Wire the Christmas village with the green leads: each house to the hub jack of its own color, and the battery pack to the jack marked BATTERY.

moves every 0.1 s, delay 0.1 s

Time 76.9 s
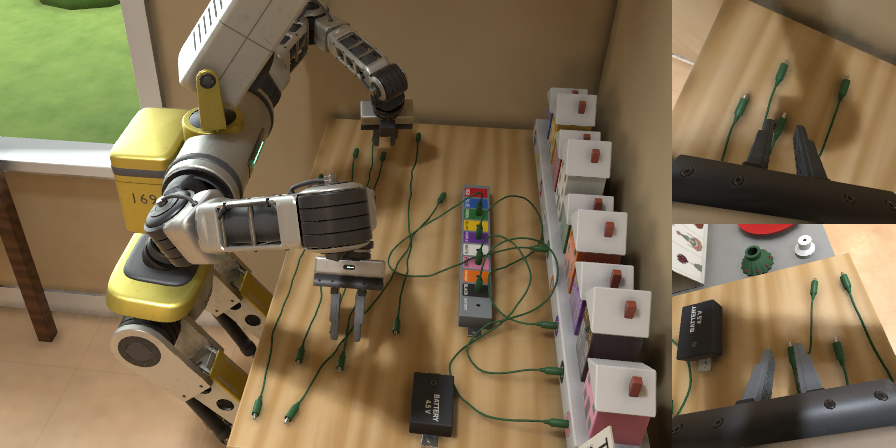C538 R500727462490576436401500516025e499646437 L526727619500590543600500500025e484670653

R500500500
hold
R500501500500500501496 L500501500501500500495
R501506501 L500505500
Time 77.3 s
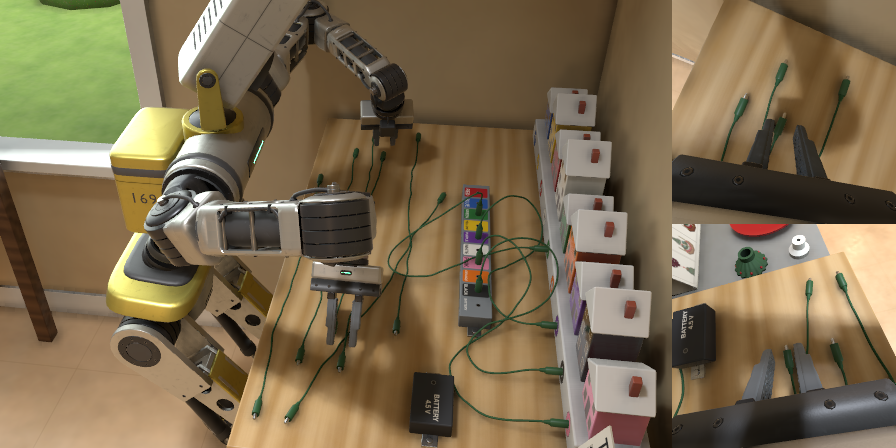C538 R499727462489577437401500517025e499646436 L526727618500590543600500500025e485670653

R501512501500500500500 L499510500500499500500
R501518501 L499515499
R501522501 L499519499
R501519501500501500500 L500516499
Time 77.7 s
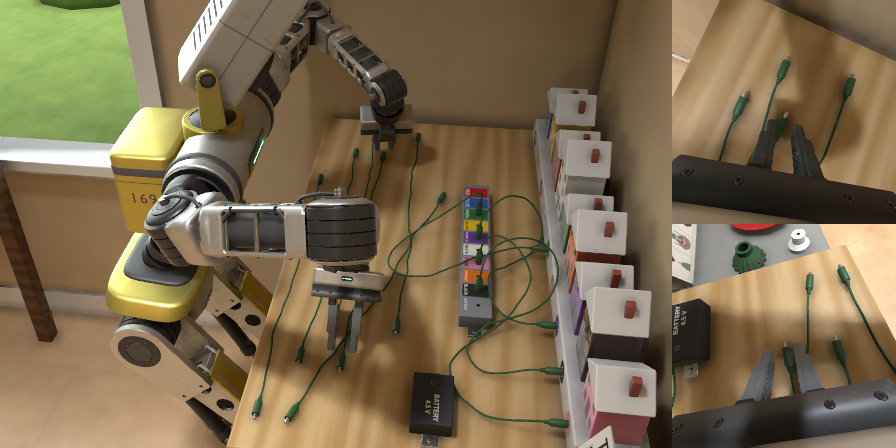C538 R500734463489576436401500517021e502651438 L525734618500590544600500501020e486670653

R501512500 L500511500
R500506500 L500505500
R500502500501500500479 L501502500
hold
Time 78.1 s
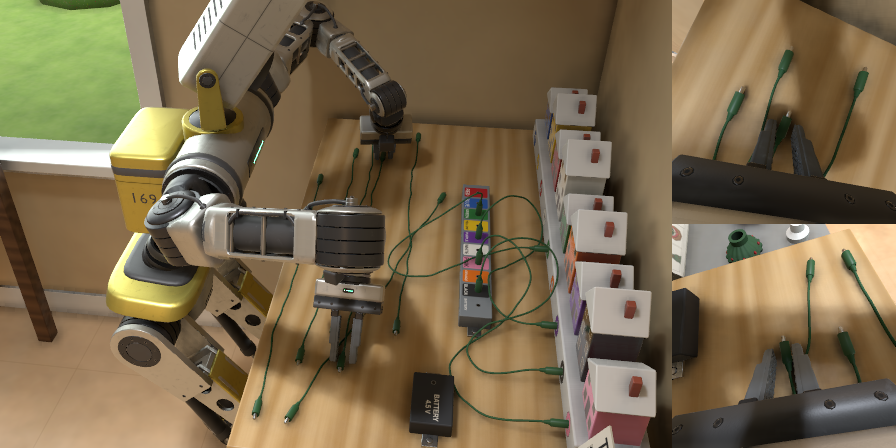C538 R500737463488576436402500518011e503653439 L525736618500590544600500501020e487671653

hold
L501499500
hold
L501502499
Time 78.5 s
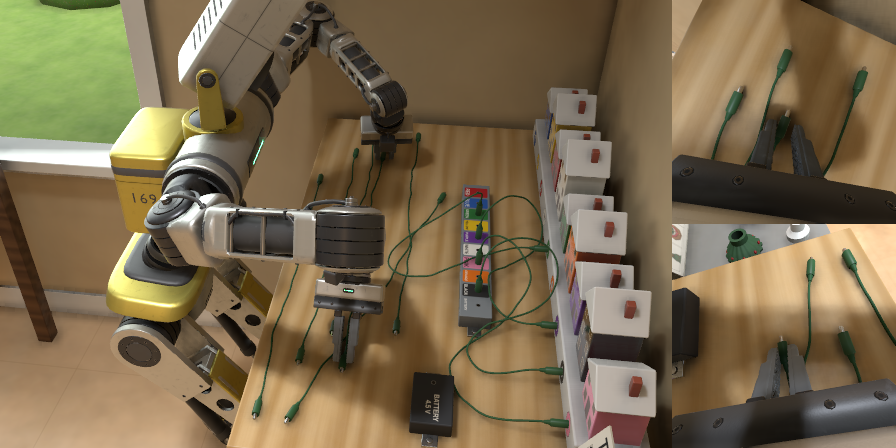C538 R500737463488576436402500518011e503653439 L526736618500590544600500501020e487671653

L500505499
L500505500
L500502500500500500480
hold
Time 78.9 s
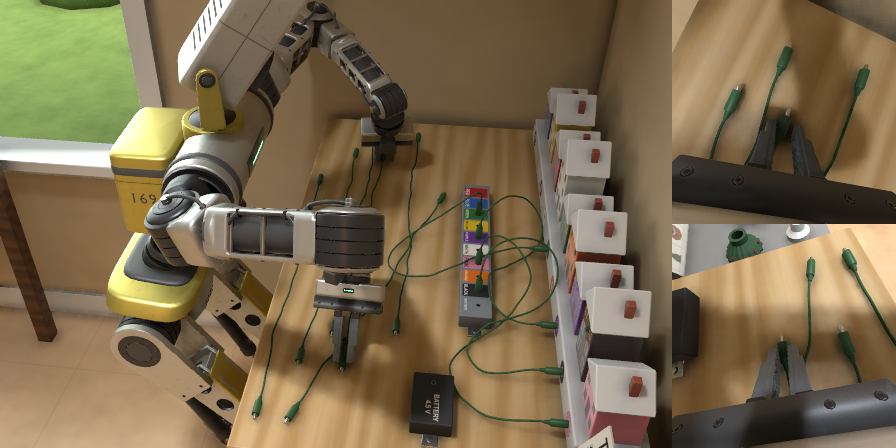C538 R500737463489576437402500518011e503653439 L526737618499590544600500501016e487671652

R500501500500500500500
hold
hold
R500498501 L500499500
R500494502501500500500 L500495499
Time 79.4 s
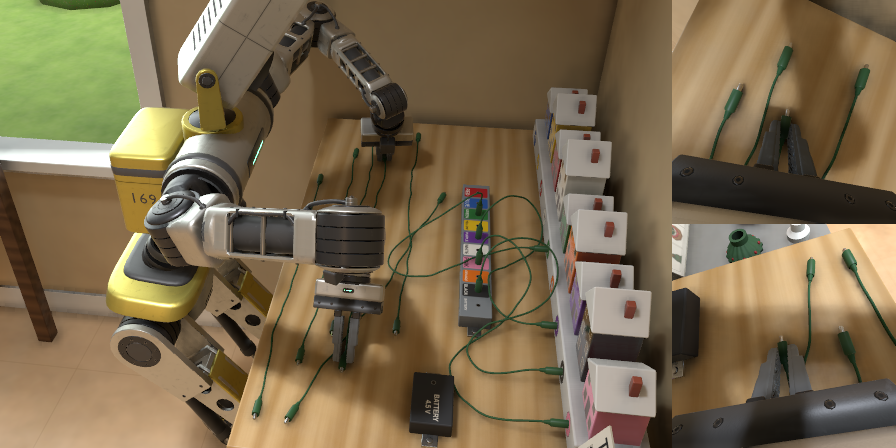C538 R500737463488576436402500518011e503653439 L526737618500590544600500501011e487671652

R501486505503501498500 L501487497501503501500
R503479510506504496500 L502480496502508501500
R509475520510507492500 L507476498503514502500
R516474531514509489500e488480494 L515474500503519504500
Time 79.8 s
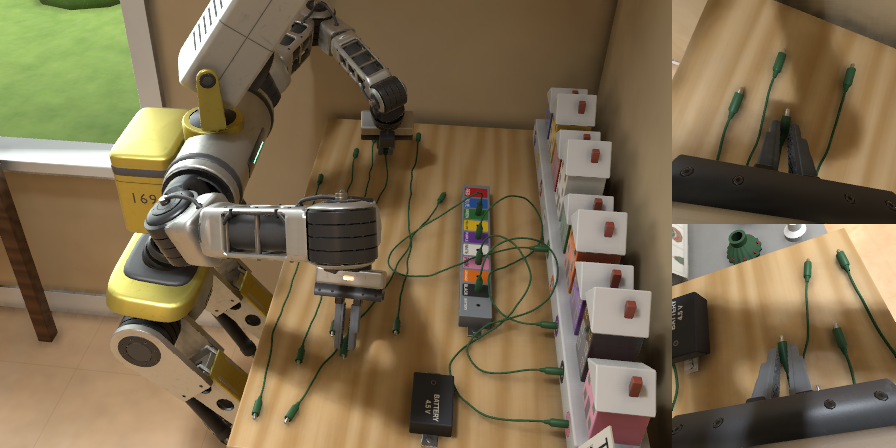C538 R502729467491582444403505523011e499648436 L527730617503589546599501490011e488669652

R522477541517510487500 L524476504504522504500
R527481547518511486500 L531478507505524504500
R530484550518511486500 L535481509505524504500
R531486551518511486500 L538483510505524504500
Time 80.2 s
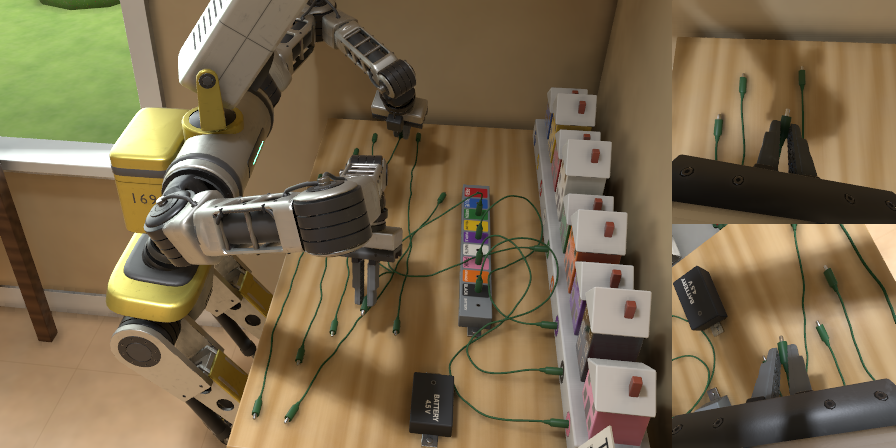C538 R513720486502594467410516541011e498643438 L539720619514586548590509458011e490666651

R530489553518511486500e507496517 L539486510505524504500e506491496
R530491554518511486500e508496519 L540489509505524504500e507491495
R529493555518511486500 L541492508504524504500e508493495
R528495555518511486500 L542495507504524504500e508494495
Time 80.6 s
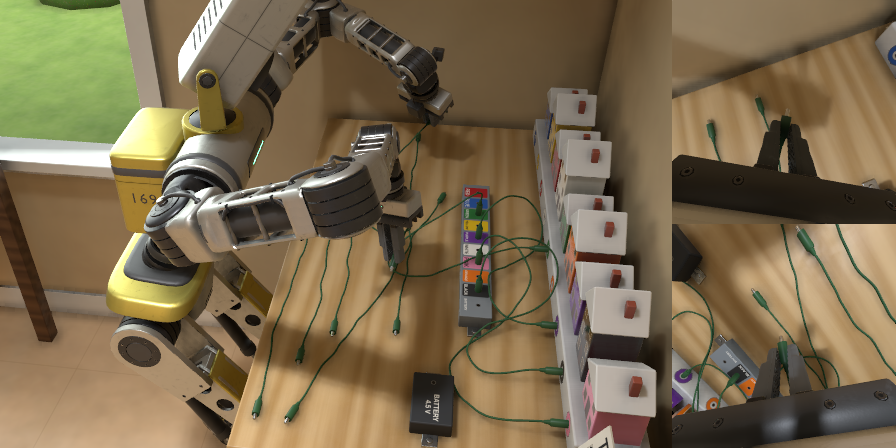C538 R528715512521598492424521562011e502642447 L559715623527584547566519428011e493663649

R527498556518511485500 L543497507505524503500
R527499556518511485500 L543498506505525503500
R527499556518511486500 L543498506504525504500
R527500557519511486500 L544498505504524504500
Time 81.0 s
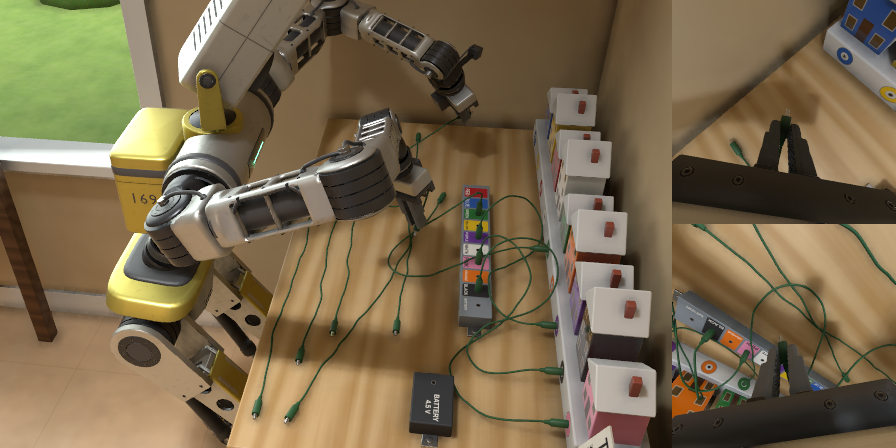C538 R540714535541590511440517578011e507644459 L577714625538583541536527411011e498661646

R528500556519511485500 L543500505505524504500
R528501555518511485500 L543502504505524503500
R529505550517510485500 L542505503504524503500
R530510544517510486500e506520535 L540507502504523504500
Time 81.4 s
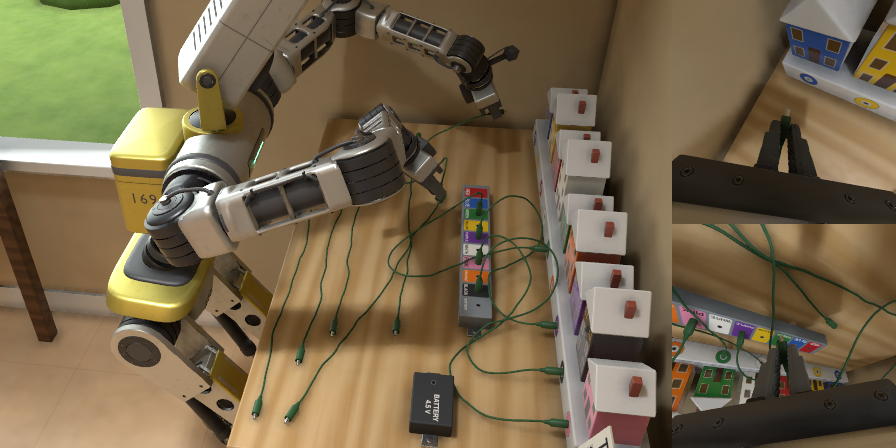C538 R553716557562575524456507590011e511650474 L595715626546583532502535406011e504661640

R526513531514508489500e505521526 L532507501503518503500
R520513518510506492500 L522506500502513502500
R511509507505503495500 L511504499501507501500
R504504502
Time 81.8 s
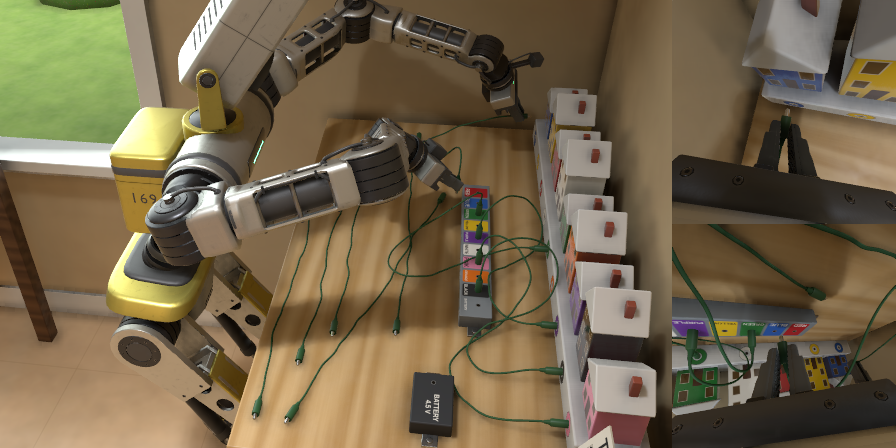C538 R560720564571565528463500593011e513657482 L604717626548583527486537408011e510662636

hold
L499500500500500500500
hold
hold
R505500500 L500507501
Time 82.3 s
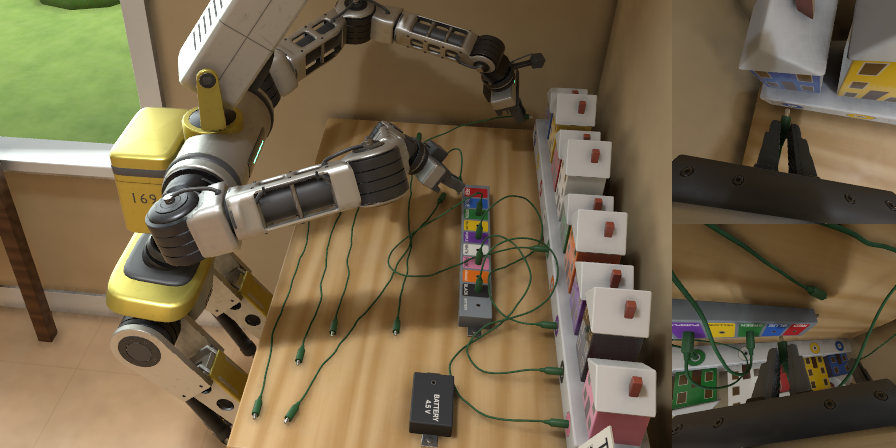C538 R560720564571565528463500593011e513658482 L603717626549583526486537408011e509662636

R511501500 L501514502
R518503500 L501523504
R521505501 L502528505
R519508501 L503528505
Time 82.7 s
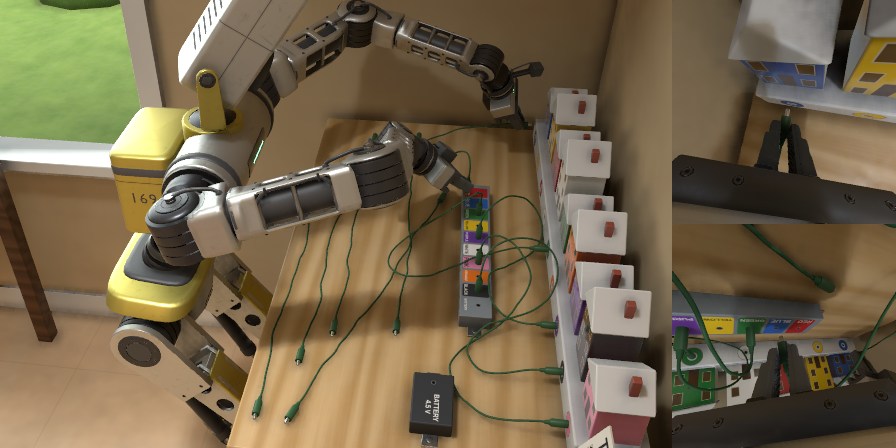C538 R567721564571565528464500593011e514660483 L604726628548583527486537408011e510665636

R514509501 L505522503
R507509500 L505512501
R503507500 L505505500
R500507500 L506501499
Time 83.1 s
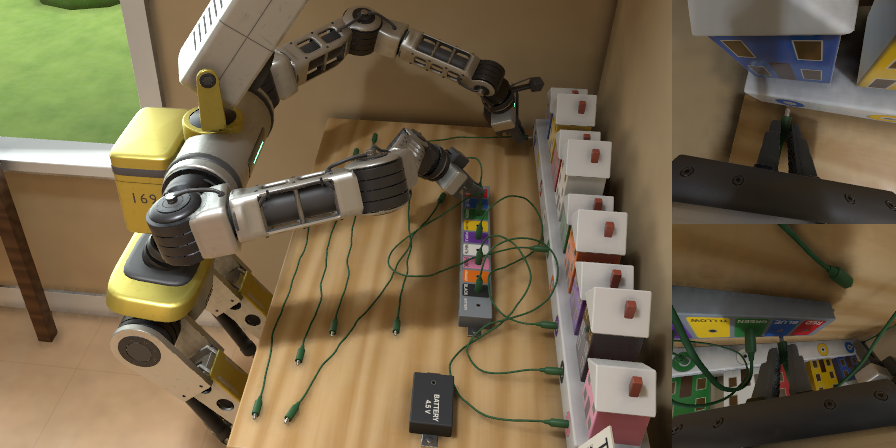C538 R571725564571565528463500593011e514663484 L606732629548583526486537408011e513668634

R500508500 L508500499
R500512500 L510500498500500501500
R500516500e500506503 L511500498
R500520500500500501500 L513500498
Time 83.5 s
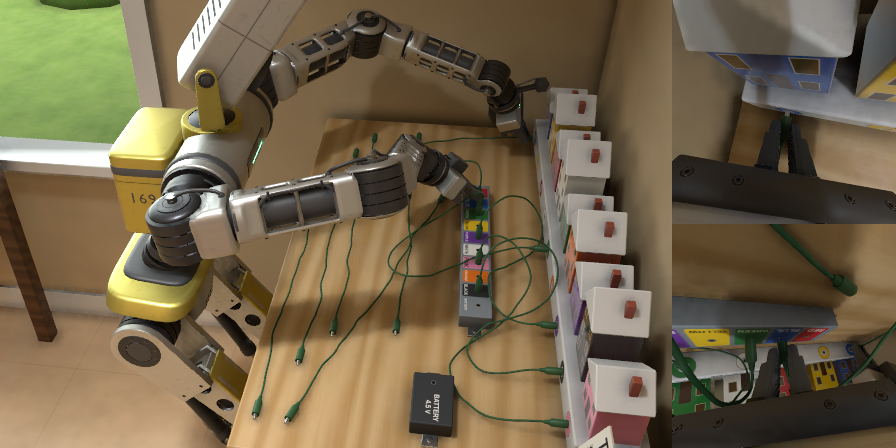C538 R571727564572563528463500593011e514665484 L609732628547584527486537408011e516668631

R500522500 L513500499
R499520500 L512501499
R499515500 L509500499e503497496
R499509500 L506500499
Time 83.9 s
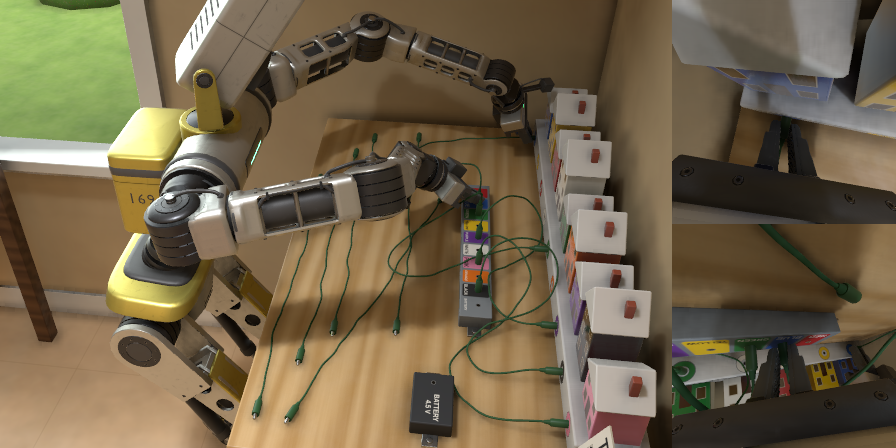C538 R571729564573562529464500593011e514666485 L610732628546585527486537408011e517668629

R499503500 L503500500
R499501500 L502500500
hold
hold
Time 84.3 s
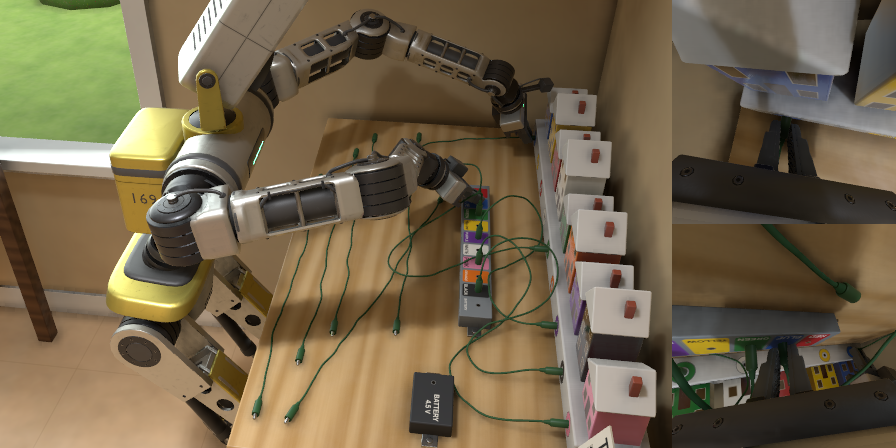C538 R571729564572564528463500593011e514666484 L610732628547584527486537408011e516667630

R500500499 L501500500
R500499499500500501511 L500500500500500499511
L500500500500500499500
hold
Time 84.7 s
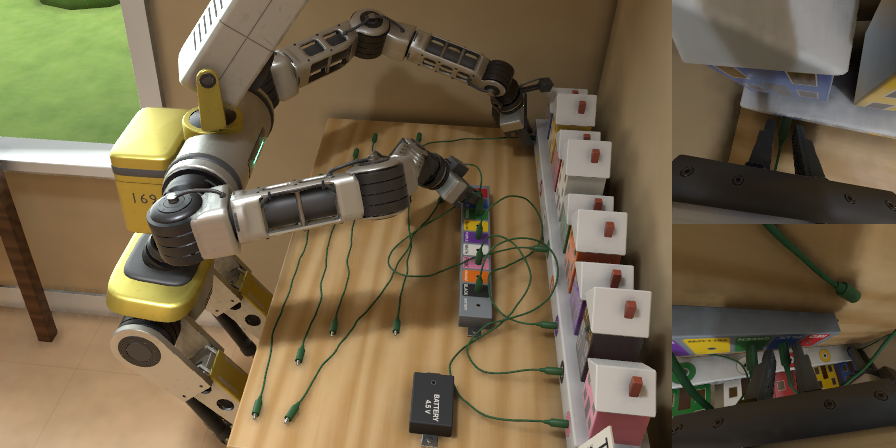C538 R571728564571564528463500593022e514665484 L610732628548584527486537408022e516667630

hold
R499499500
R497498499 L498497499
R494495498499500500500 L496493498
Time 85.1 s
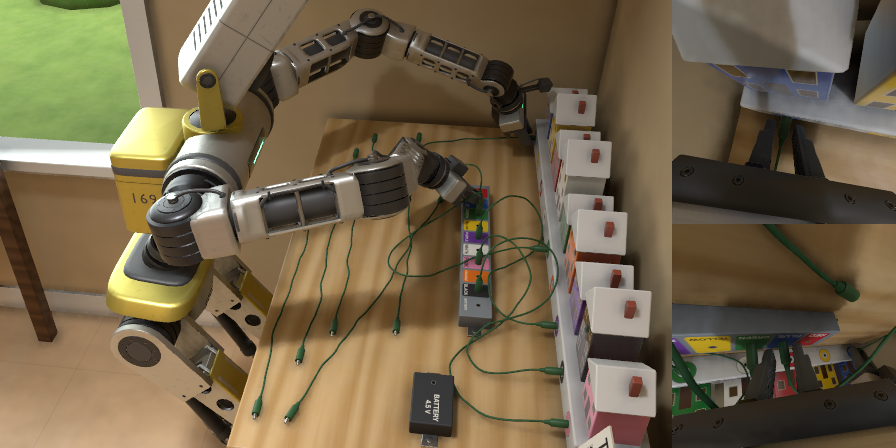C538 R570728564571565528463500593022e514665484 L609731628548584527486537408022e515667631

R489489495498499502500 L493485497499497500500
R484482493497499504500 L490477496498494499500
R478474488494498507500 L488464498496488499500
R473469483491496511503e493466484 L487454500495484499503
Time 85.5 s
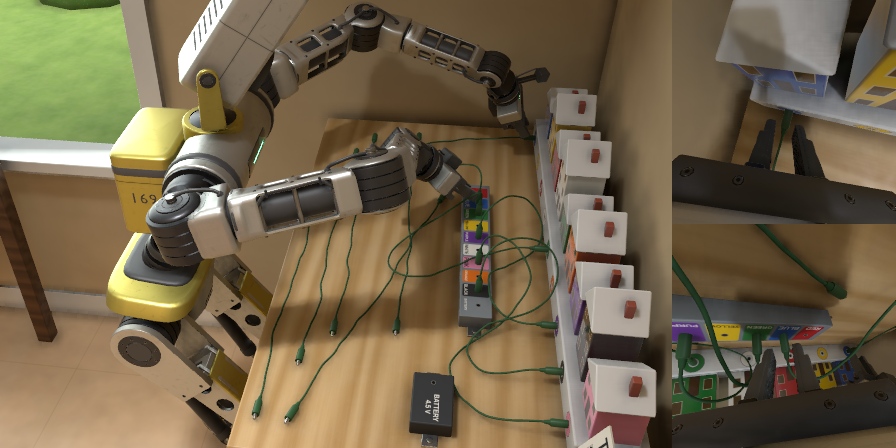C538 R562719560565572525461503592022e513658480 L605719627545584529498533406022e513663633

R471471474490495513500e492467477 L486448499494481499500
R469479465489495514500e492474472 L483450496494480498500
R468490457489495514500 L479461487494480498500
R468498451489495514500 L474474476493480499500
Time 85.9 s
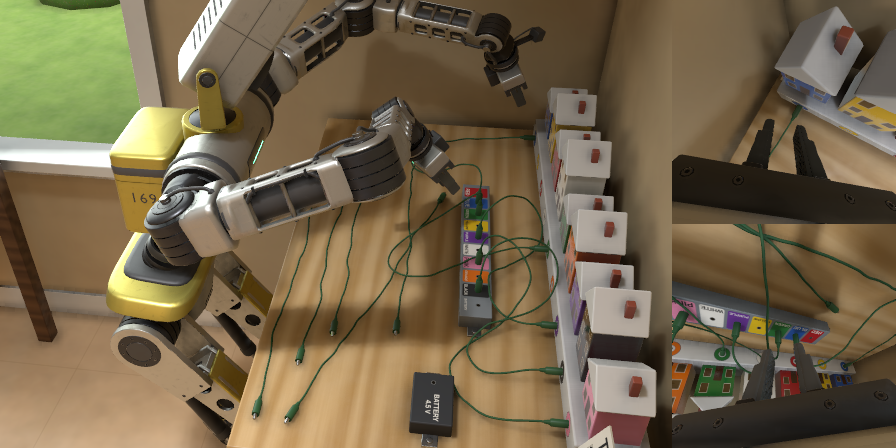C538 R550711547550584519454507589025e510646469 L598702625539586533523526406025e510655634

R468503447489496514500 L469485463493480499500
R468504446489496514500 L465494455494480498500
R468505445489495514500 L462501452494480498500
R468505445489495514500 L462506452493480499500e504492492
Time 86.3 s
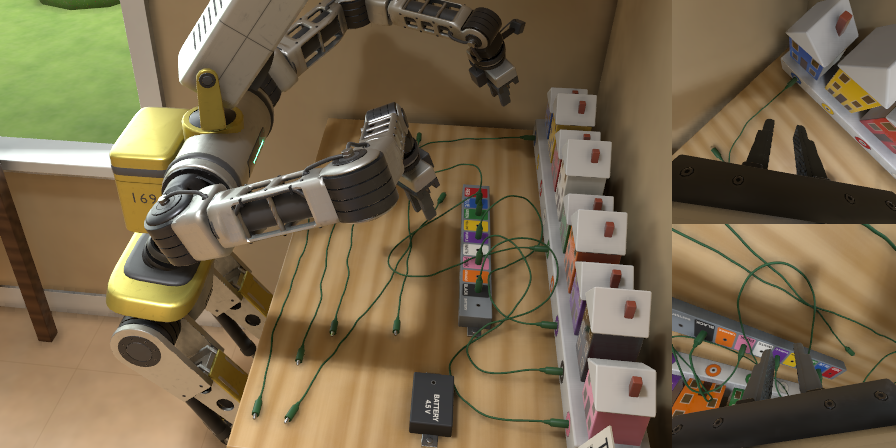C538 R536713525531595508447510584025e505644452 L583698608532588535550516415025e509651633

R468506445489496514500e485497466 L464515454493480499500e506494490
R468506445488496514500 L466525459493480499500
R468505446488495514500 L467535463493480499500
R468505445489495514500 L469542467493480499500
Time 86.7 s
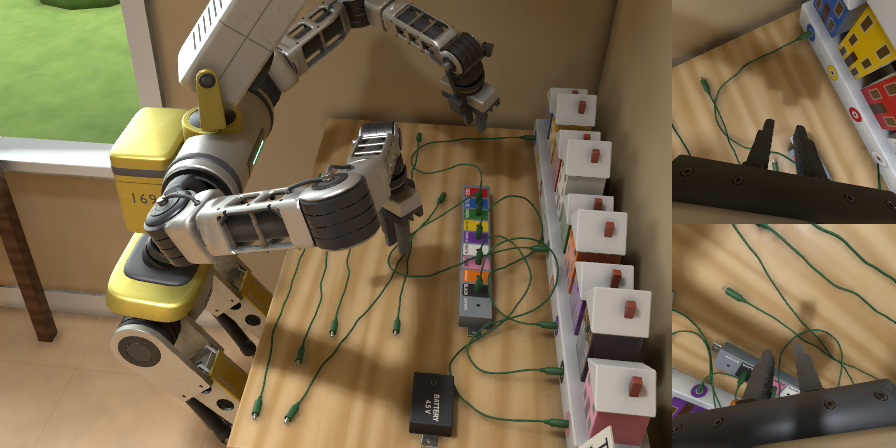C538 R520715500509599493438511577025e498644438 L566709589522591534575506435025e512651629

R468505445489495514500 L470546469493481499500
R468505445489496514500 L471545472494482499500
R467505445488496514500e478504473 L477535478495485499500
R467505445488496514500e476504474 L484523485496489499500e507505493
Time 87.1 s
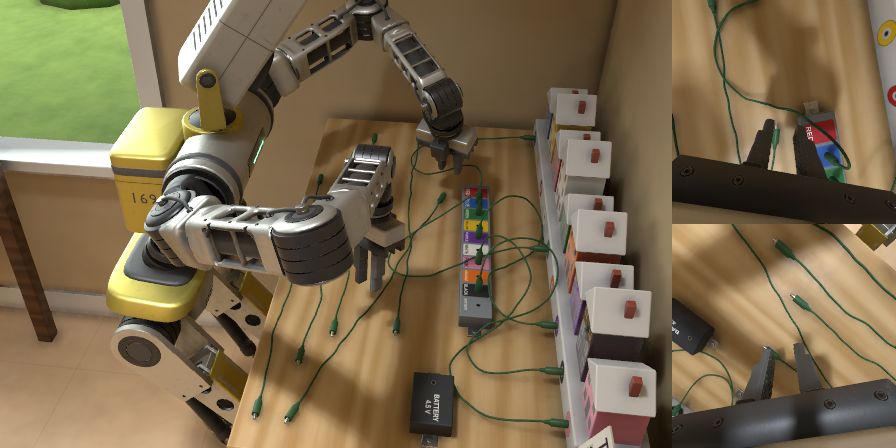C538 R506717477491597478431510571025e489646425 L555726578516594532589501454025e517656625

R468504445489495514500e475507474 L492511492
R468505445489495514500
R468506445489495513500 L500501500
R468507446488496513500
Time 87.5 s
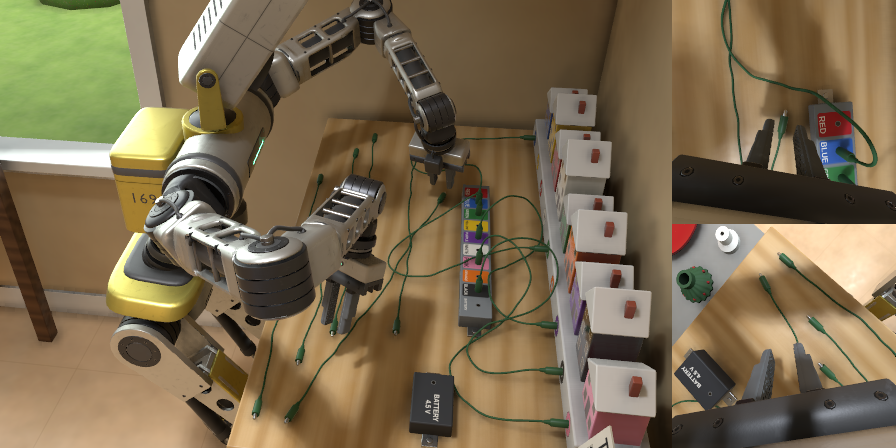C538 R494719458476591465425506566025e477651414 L554728577515594531590500456025e518656624

R470512449488496514500
R473517454489496513500e480517485
R480518465492496510500e486514490
R487516477494497507500e495510496
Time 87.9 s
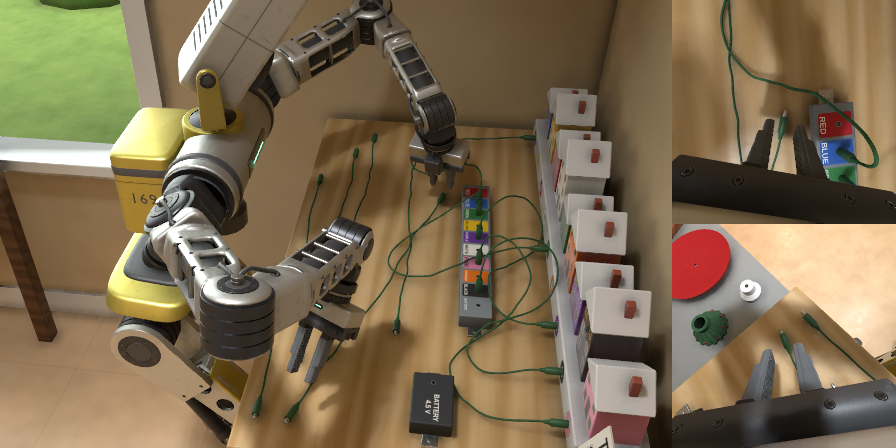C538 R482724439464579451421501561025e468658407 L554728577515594531590500456025e518657624

R493510489496499504500
L500500500
hold
hold
R501506500 L500506499
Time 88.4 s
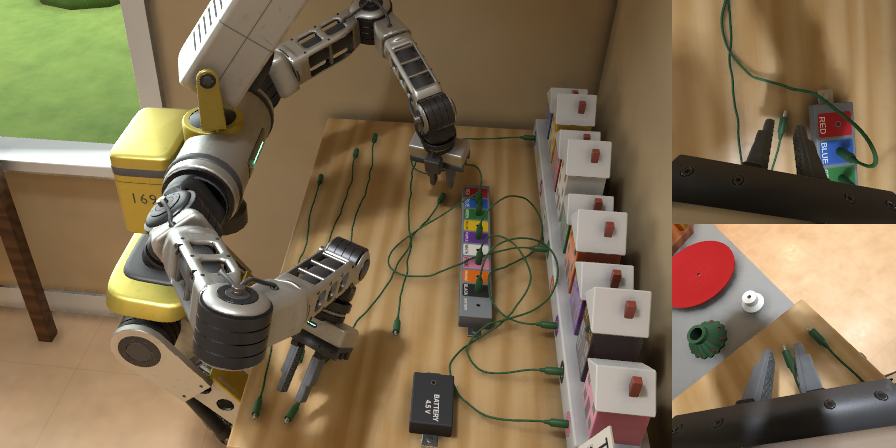C538 R480727437461576448420500560025e468659406 L554728577515594531590500456025e518656624

R501513500 L500513499
R500520500 L501520499
R500523501500501500500 L501522498
R500518501 L500518499
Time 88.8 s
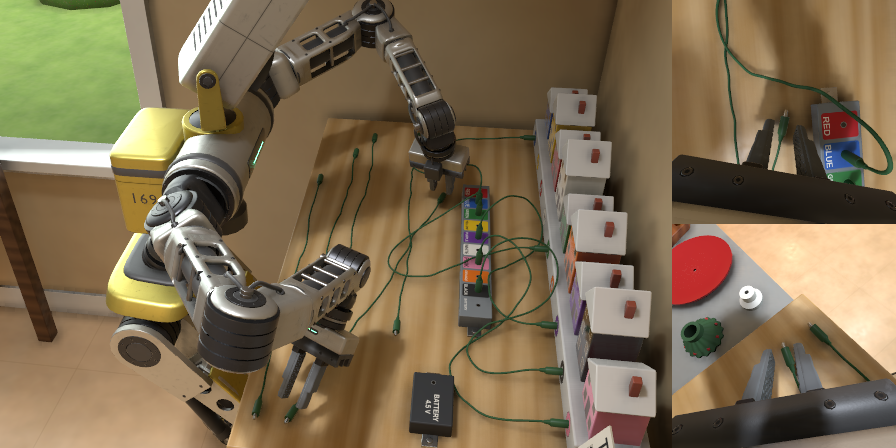C538 R480733437461576448420500560025e471662407 L554734577515594531590500456025e520660623

R500511500 L500512500
R500505500 L500505500
R500502500500500500475 L500501500500499500475
hold
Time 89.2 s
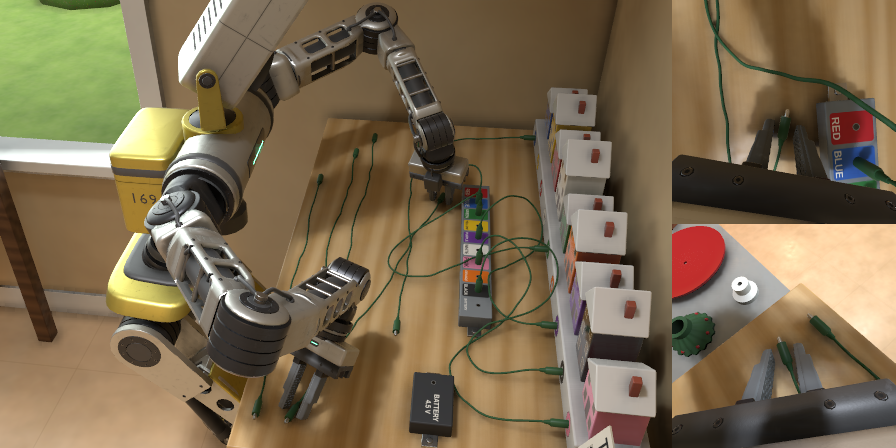C538 R480737437461576449421500561021e473663408 L554738577515594531590500456024e520661622

hold
hold
R500501500
R500498500 L500498500
R501494502501500499500 L500494500500501500500
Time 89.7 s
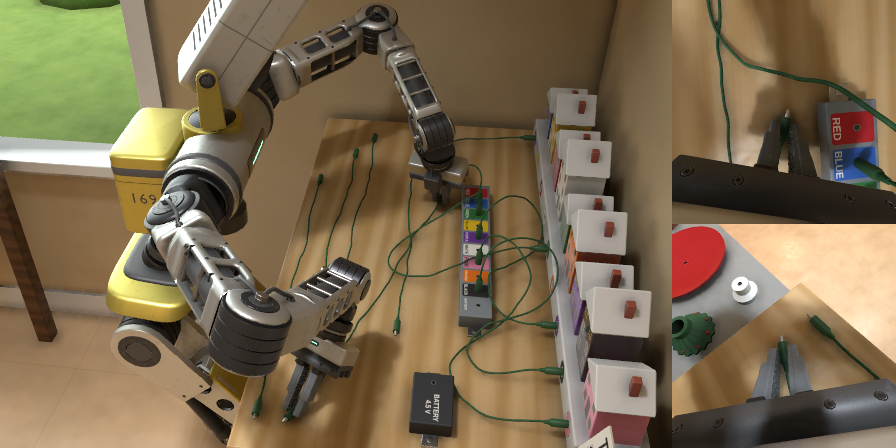C538 R480737437461576449421500561011e472663408 L554738577515594531590500457011e520661622

R502485506502501497500 L496487500500503500500
R504478511504502494500 L491481501501506500500
R511475521507504490500 L486476501501510501500
R519475531509506486500 L482474501502513501500
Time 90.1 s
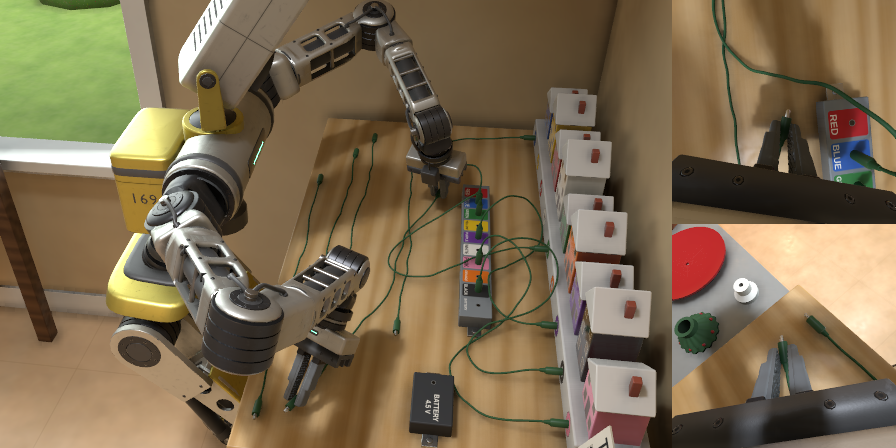C538 R483729442467583455423503563011e469660407 L550730577517594530586501449011e518658625

R527478541510507484500e512480511 L486472501503515501500
R532483547511507484500e520479516 L494471501503515502500
R535486550512507484500e523482520 L505471503502515502500
R536487551512508483500e522485520 L515472505502516502500
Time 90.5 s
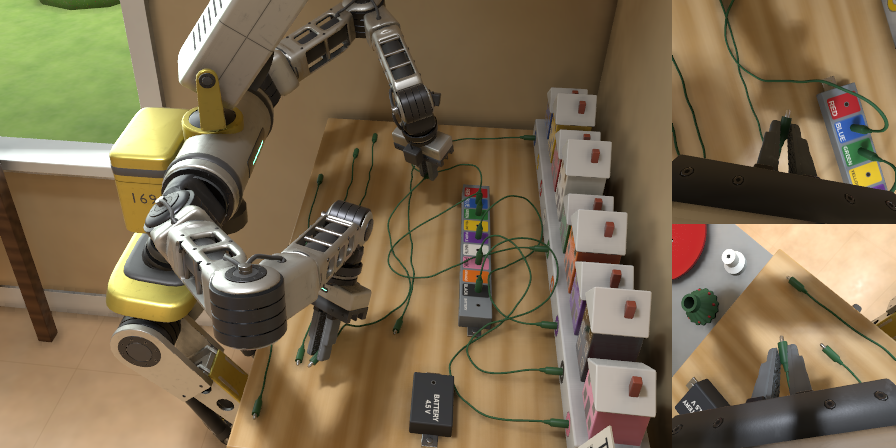C538 R494721458481593468430510571011e477652413 L547719577522593530575504433011e513653629

R536488552512508483500e523487523 L523473510503516502500
R536490553512507483500e523488524 L529474514503516501500
R535493553512507483500e524491527 L532478518503516501500
R534495554511507483500e524491527 L533481520503516501500
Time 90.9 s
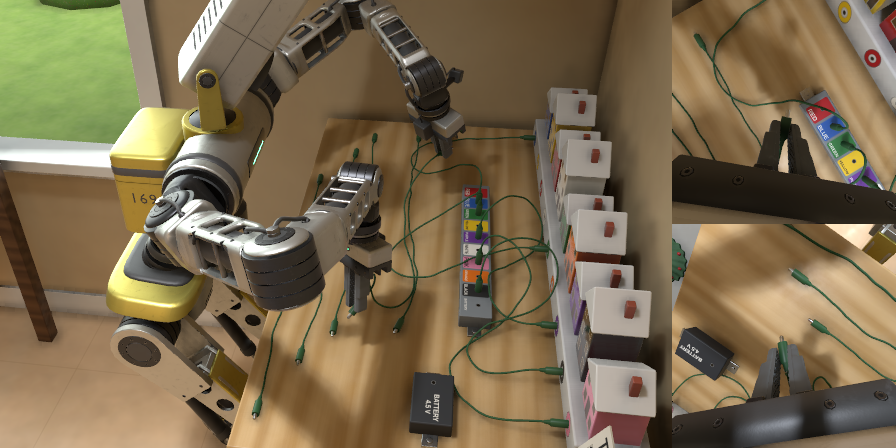C538 R510716480503599484441514580011e487646423 L557708582526593527557508418011e510651631

R534497555511507482500 L535484521503516501500
R534498556512507482500 L535488522502516501500
R533499556512507483500 L536493524502516501500
R533500556512507483500 L537497524503517501500
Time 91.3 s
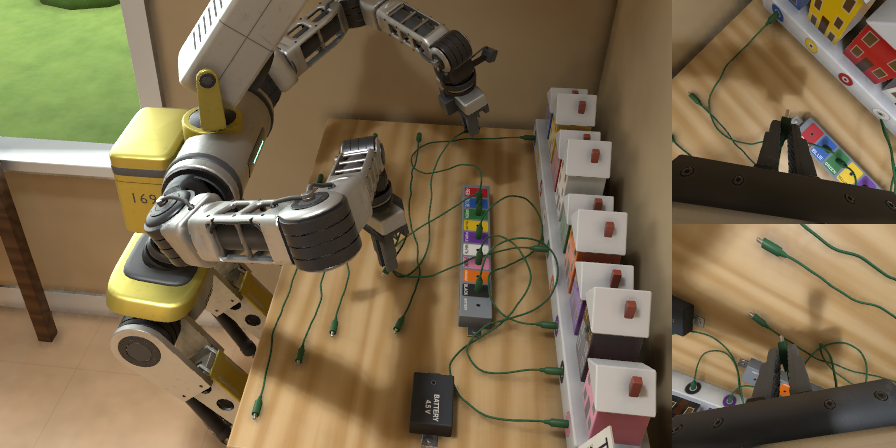C538 R524715503527596498454515588011e498644437 L572702591530592524536512408011e509652633

R533500556512507482500e521500542 L536501523503517501500e503503499
R533500556512507482500e519501545 L534505522503516501500e504503497
R534500555511507482500 L532511519503516501500
R534502554511507483500 L530517515503516501500
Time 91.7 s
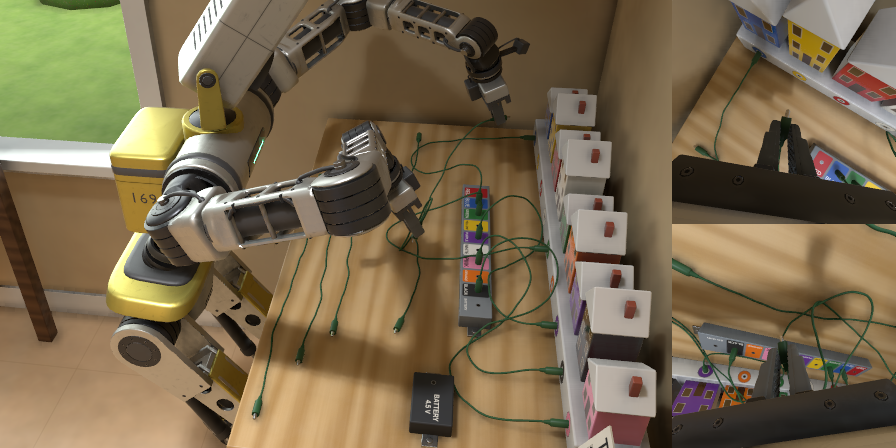C538 R538714526550586509467510594011e507645456 L587703600534592520513516402011e511654631

R535506548511507483500 L526524510503516500500
R535510540511507483500 L521529506502516500500
R530512527509505486500 L515527502502512501500
R523512514506503490500e505515516 L510519500501508501500
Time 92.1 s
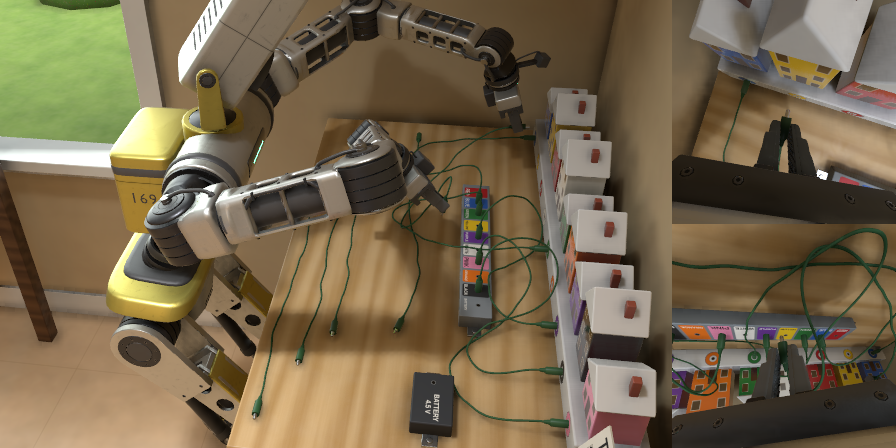C538 R553717545570570514478502598011e512653471 L598714604537592515490520402011e515659629

R513508505 L504509499501504500500
R504503501501501498500 L501503500
hold
hold
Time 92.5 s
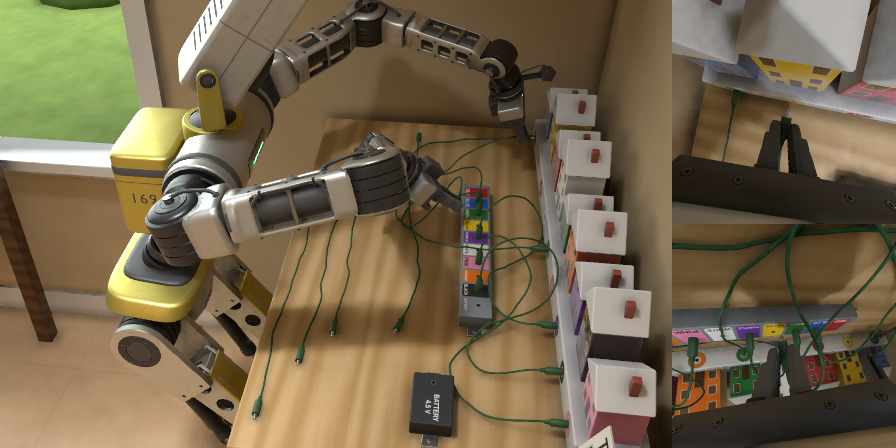C538 R557720547575564515480500598011e513655473 L600717604537592514485521403011e515660629

R506501499 L500506500
R512501498 L500513500
R518503497 L501523500
R521505497 L502529499
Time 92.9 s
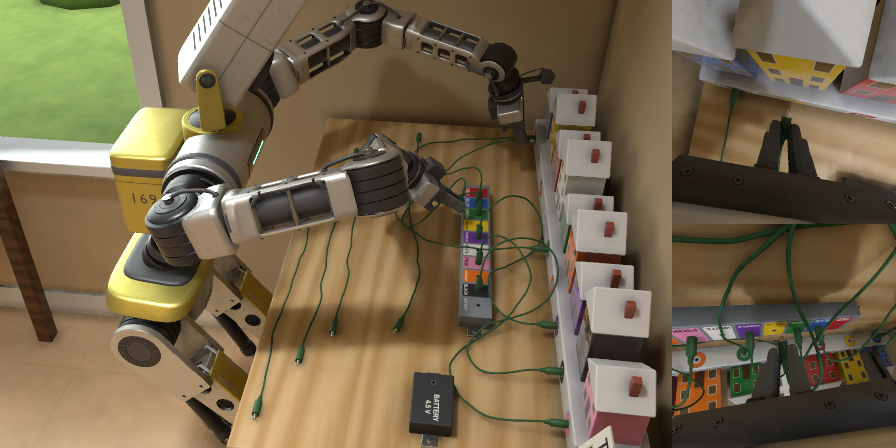C538 R560720547575564515480500598011e513656472 L600721604537592514486521403011e516662629

R520509498 L504528499500500501500
R515511498 L505522499
R507510499 L506512499
R502507500 L505505499
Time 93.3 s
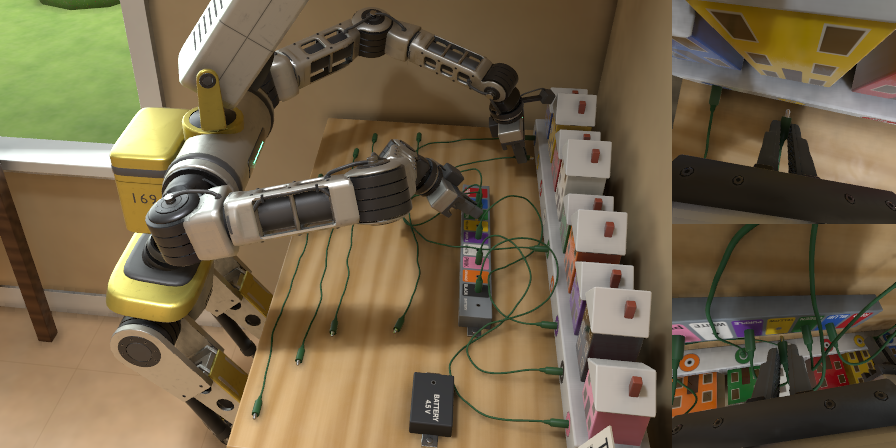C538 R568724545575565515480500598011e514660472 L601732603536592514485521403011e519666626

R500506500 L506501499
R500508500 L507500499
R500513500e501505503 L510499499
R499517500 L512499498
